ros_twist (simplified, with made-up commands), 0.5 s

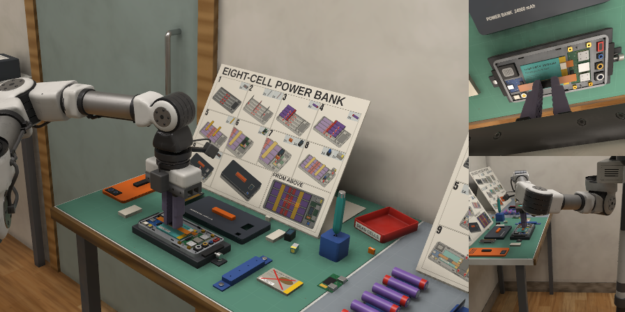R 602 21 899, -1 0 -100, 26 -96 0, 15. Base. Camera 132 -912 1466, 51 77 -38, 84 -53 3

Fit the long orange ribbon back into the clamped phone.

twist: {linear: {x: 0.000, y: 0.000, z: -0.025}, angular: {x: -0.03, y: 0.02, z: 0.00}}
gripper: {position: 0.000}
cmd_vel: {linear: {x: 0.000, y: 0.000}, angular: {z: 0.000}}
